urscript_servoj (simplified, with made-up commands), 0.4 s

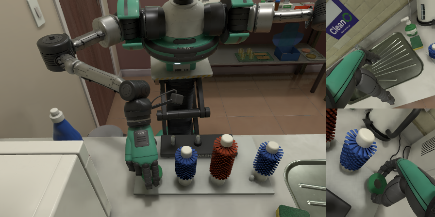R joints 98 49 -92 104 -121 66 -123, 577 -150 52, -1 0 -100, 100 8 -1, 53, tips 15 13 124, 24 81 126, 6 81 126, -10 41 61, -22 40 55. L joints 110 67 -61 94 81 -96 25, 518 354 322, 0 0 -100, -100 0 0, 96, tips 15 12 123, 21 -106 124, 4 -106 125, -13 -107 122, -28 -104 102. Torso joints 229. Camera 909 -119 546, -76 2 -64, 6 100 -4
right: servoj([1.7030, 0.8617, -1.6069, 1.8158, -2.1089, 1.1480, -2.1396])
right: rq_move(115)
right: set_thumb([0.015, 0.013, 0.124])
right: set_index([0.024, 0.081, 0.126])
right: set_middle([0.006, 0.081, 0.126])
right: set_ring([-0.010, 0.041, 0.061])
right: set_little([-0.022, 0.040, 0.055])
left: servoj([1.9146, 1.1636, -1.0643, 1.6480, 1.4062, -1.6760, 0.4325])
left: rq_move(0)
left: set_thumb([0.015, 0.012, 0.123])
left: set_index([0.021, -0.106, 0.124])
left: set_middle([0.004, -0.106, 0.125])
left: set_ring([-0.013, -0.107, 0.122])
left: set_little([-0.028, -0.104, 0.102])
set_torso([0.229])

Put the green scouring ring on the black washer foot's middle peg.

right: servoj([1.8320, 0.8939, -1.5798, 1.9398, -2.0059, 1.2745, -2.1031])
right: rq_move(153)
right: set_thumb([0.015, 0.017, 0.124])
right: set_index([0.023, 0.080, 0.126])
right: set_middle([0.006, 0.079, 0.125])
right: set_ring([-0.010, 0.041, 0.062])
right: set_little([-0.021, 0.040, 0.056])
left: servoj([1.9190, 1.1614, -1.0627, 1.6454, 1.4063, -1.6800, 0.4316])
set_torso([0.227])
